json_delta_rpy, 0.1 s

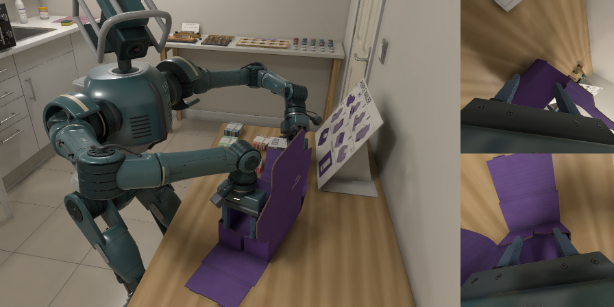R 488 -117 87, -2 -2 -100, -100 -5 2, 63. L 504 198 141, 32 -59 -74, 53 -53 66, 68. Base. Camera 821 -730 706, -44 75 -50, 86 52 1

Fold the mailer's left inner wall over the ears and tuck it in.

{"left": {"position": {"x": 1.8, "y": -11.1, "z": -1.9}, "rotation": {"roll": 2.3, "pitch": -3.2, "yaw": -2.4}, "grip": 0.63}, "base": {"forward": 0.0, "left": -0.2, "turn_left": -0.1}}
